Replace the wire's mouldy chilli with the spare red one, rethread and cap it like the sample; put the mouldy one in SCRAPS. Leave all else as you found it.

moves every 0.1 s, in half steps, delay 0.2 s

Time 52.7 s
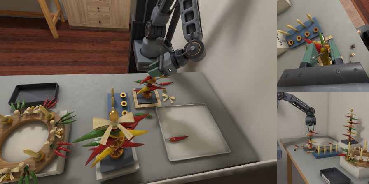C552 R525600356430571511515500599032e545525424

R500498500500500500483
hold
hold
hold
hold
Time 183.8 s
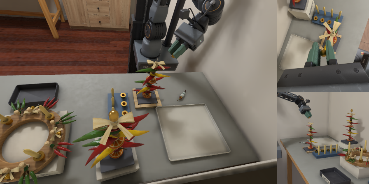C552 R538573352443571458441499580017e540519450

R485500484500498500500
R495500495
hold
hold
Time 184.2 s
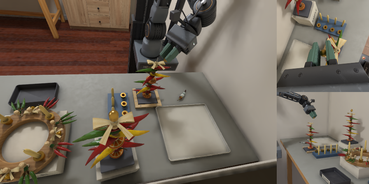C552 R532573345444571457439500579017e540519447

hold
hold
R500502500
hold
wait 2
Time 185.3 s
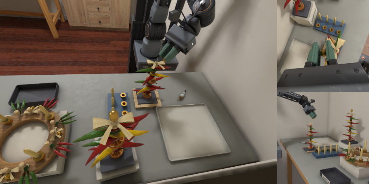C552 R530573348444571457439500579017e540519451

R485500521
R492504508
R497510503
R500514500
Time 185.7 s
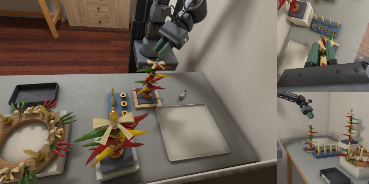C552 R526573353444571457439500579017e538519456

R500514500
R500514500
R500512500500500500517
R500508500
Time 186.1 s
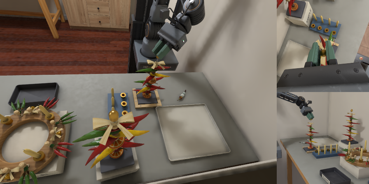C552 R526576353444571457439500579017e539519455

hold
hold
hold
hold
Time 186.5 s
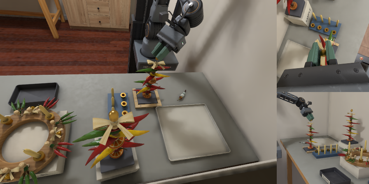C552 R526577353444571457439500579023e539519455

hold
hold
R502498500503500495500
R502494500506500489500
R502490500514500483500
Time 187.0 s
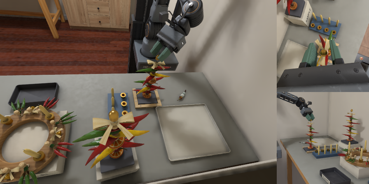C552 R526577353444571457439500579034e539519455

R502486500520500476500
R503484503523500472500
R503484503521498470466
R505490503523498470500
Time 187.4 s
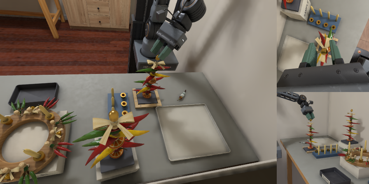C552 R526575354455583466439500579034e539519453

R505496503523500470500
R505502503523500470500
R503504503523500470500
R503504503523500470500
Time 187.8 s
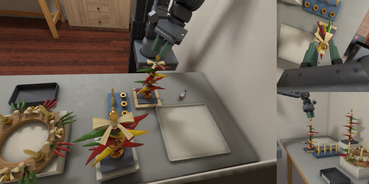C552 R528573354475595481439500579021e539519448

R503502503521500472500
R503502503517500479500
R502504502511500488500
R502504500505500495500
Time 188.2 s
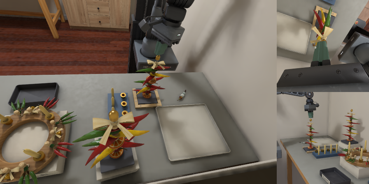C552 R528574355496600496439501579000e538520441

R500502502
R500502500
hold
hold
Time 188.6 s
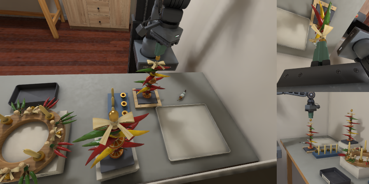C552 R529574355500600500439500579000e537520440

hold
R500502500
R500506500
R500510500
R500512500
R500512500
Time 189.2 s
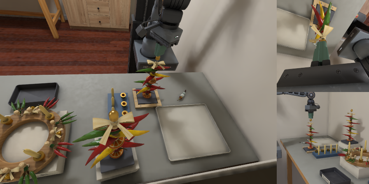C552 R529575355500600500439500579000e538520440

R500516500
R500520500
R500526500
R500528500
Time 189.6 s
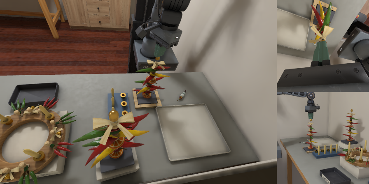C552 R529576355500600499439500579000e538520440

R500534500
R500538500
R500502498502500500500
hold
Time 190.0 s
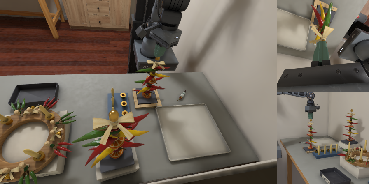C552 R529576355499600498439501579000e538520440

hold
hold
R500502500
hold
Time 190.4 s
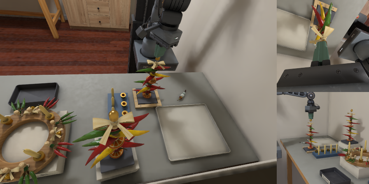C552 R529576355499600499439500579000e538520440

R500502502502500498530
hold
R500500502
R500498502
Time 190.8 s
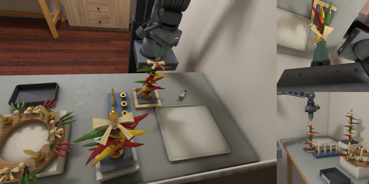C552 R529576355500600500439500579000e537520440

R500496500502500498500
R500496500
hold
R500504502
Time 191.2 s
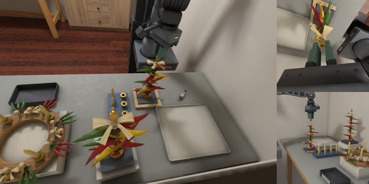C552 R529576355501600501439500579023e537520439

R500510500
R498516500
R500518500
R500516500
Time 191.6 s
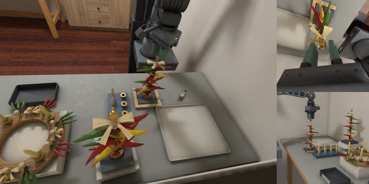C552 R529578356501600501439499579030e537520439

R500514500
hold
hold
R500500500
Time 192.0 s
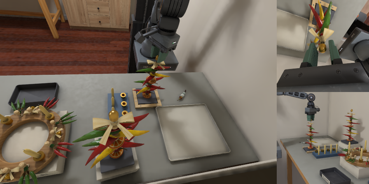C552 R529580356501600501439499579030e537521439

R500500500500500500483
hold
hold
hold
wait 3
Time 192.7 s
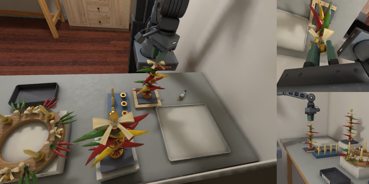C552 R529580356501600501439500579017e537521439

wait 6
R498500502
hold
hold
hold
hold
R500498500
hold
R498496500
hold
hold
hold
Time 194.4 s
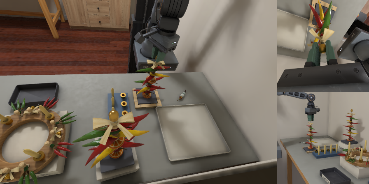C552 R528580356501600501439499579017e537521439

R500498500
hold
hold
R500500502500500500513
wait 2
R500500500
hold
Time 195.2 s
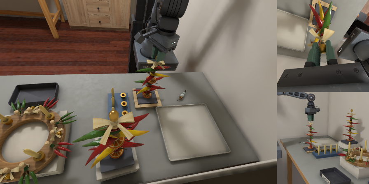C552 R528580356501600501439500579025e537520439

hold
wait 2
R500484500
R502468502500500500503
R512462509497500503500
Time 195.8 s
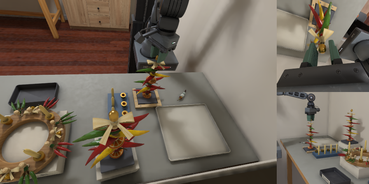C552 R528580356501600501439499579030e537520439

R529472519495500505500
R557498531492498510500
R577522540489496514500
R594534539486494517500
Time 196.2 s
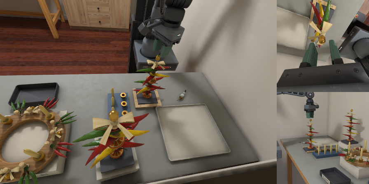C552 R533574358498600498439500579033e539520446

R597536532484494517500
R599536514484494517500
R601536496484494519500
R597542476484492519500
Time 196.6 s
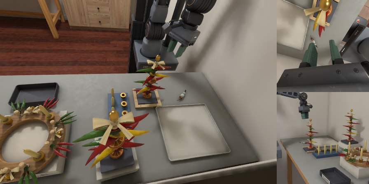C552 R552581366485598487436500576033e539519453

R588552464482492518500
R567572464479494520500
R550590468479494520500
R534602477482494518500
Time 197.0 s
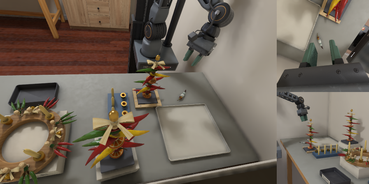C552 R572591361472592473431500573033e546520443

R522608482482494518500
R513610487482494518500
R508610490482494517500
R504608493482494515500
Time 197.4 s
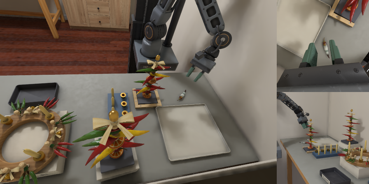C552 R579612356460582459428500570033e557525431

R501602494484494515500
R499578496487496512500
R500552498492498507500
R500524500495498503500
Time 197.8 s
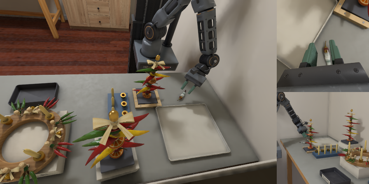C552 R580634355453572448425500566033e569533420

hold
R498498500500500500500
hold
R500502500
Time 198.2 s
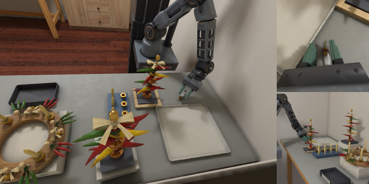C552 R580639355453569445424500565033e571535418

R500512502
R500524502
R500530502
R500528502
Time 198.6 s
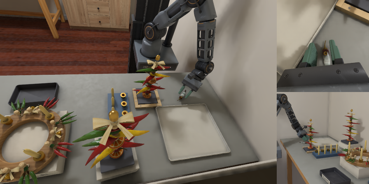C552 R580641355452569445425500566033e572536417

R500518502
R500506502
hold
R500498500502500498482
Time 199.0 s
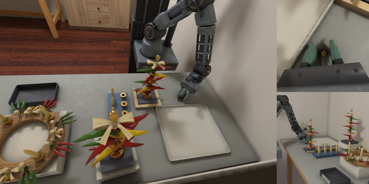C552 R579646355452569446425500566033e574538415

hold
R500500500500500500500
hold
hold
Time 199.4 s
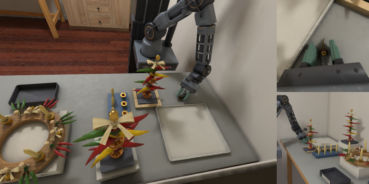C552 R580645355453570446425500566031e573538415

hold
hold
hold
R498484500
R498462502
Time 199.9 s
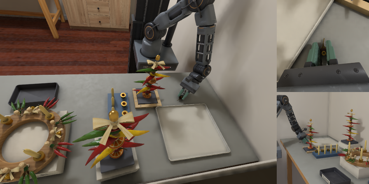C552 R580645355453570446425500566018e573538415

R492434508500504500500
R484412517500510500500
R469406530500518500500
R456410543500524498500
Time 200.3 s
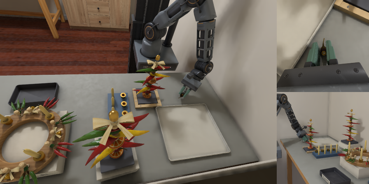C552 R578635357452570447426500567018e567531422

R447418554502530498500
R440422558502534500500
R436424560502534500500
R432426557502534498500
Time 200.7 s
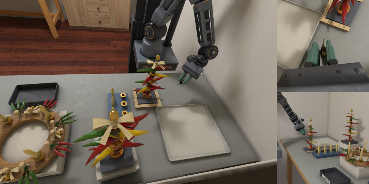C552 R569616366444571457439501579018e554523436

R427430553502534498500
R422434548500534500500
R413440542500532500500
R406446535502532500500
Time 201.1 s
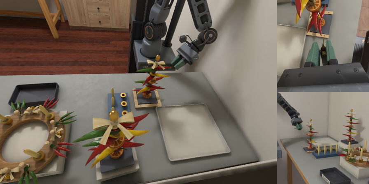C552 R554601378436572472460500592018e541519450

R400452527502530502500
R397458520500526502500
R393468511500522502500
R390476504500522500500
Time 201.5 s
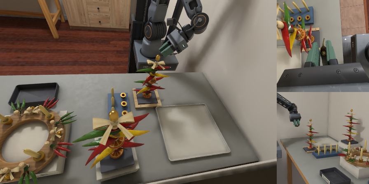C552 R534590385432572487481500598018e535520463

R388482496500520502500
R387486491500516502500
R388494486500514502500
R389498484500512502500
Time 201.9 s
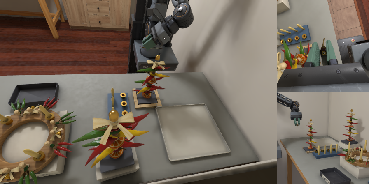C552 R511585386431573497496500600018e538520466

R388502479500508502500
R388504477500506502500
R389510473500506502500
R390514471
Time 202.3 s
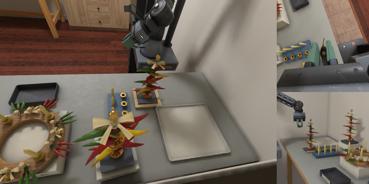C552 R488585382431573502504500600018e540519457

R390516471501500504500
R392518470
R393522466500496502500
R393526464500494502500
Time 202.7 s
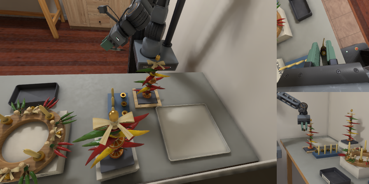C552 R465588377431572504506500600018e533520443

R396528463500492502500
R396532461500492502500
R398534459500490502500
R398536459499488504500
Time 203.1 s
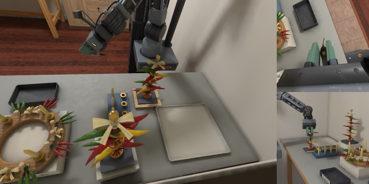C552 R443593369430572502502500600018e522525430

R401538458499486504500
R401540456500484502500
R401542456500484502500
R401542456500484502500
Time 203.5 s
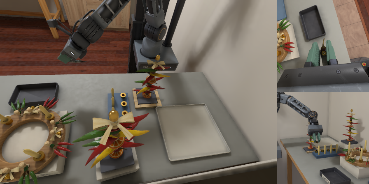C552 R422601360430571496493500600018e508534420

R404544454499484504500
R403544456497484503500
R405542456500484502500
R411538460500484502500
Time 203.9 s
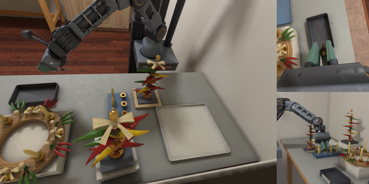C552 R402609351430570488482500598018e494549412

R431532468500488502500
R455522480500492502500
R477512491
hold
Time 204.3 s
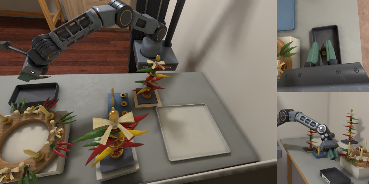C552 R386616343431570481473500596018e483568407

hold
hold
R500514498500498500500
R499530496500494500500
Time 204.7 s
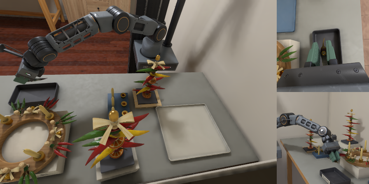C552 R384617343431570480472500596018e483569407

R498554491500490500500
R498574489500486500500
R500588490500486500500
R500586492498488500500
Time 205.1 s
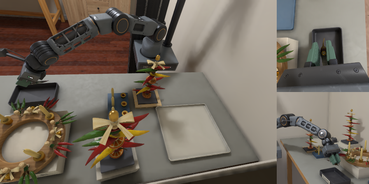C552 R384625342432570477467500594018e481574406

R499568496498490500500
R500546498500494502500
R500526500
R500516500500498500512
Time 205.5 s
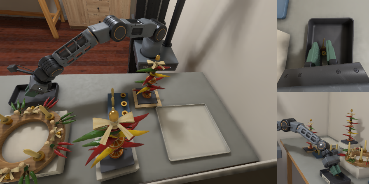C552 R383641340435570471459500591018e479581405

R500508500
hold
hold
hold
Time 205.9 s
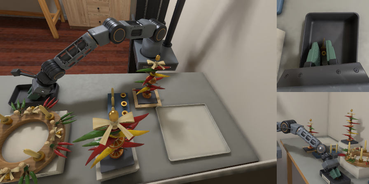C552 R384645340435569470458500591020e479582405

hold
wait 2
R502486500
R503468503
R510440508
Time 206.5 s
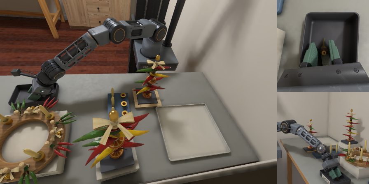C552 R384644340435569470458500591030e479581405

R519420515500500500540
R528408521500502500540
R534408524500502500540
R537412527500500500540
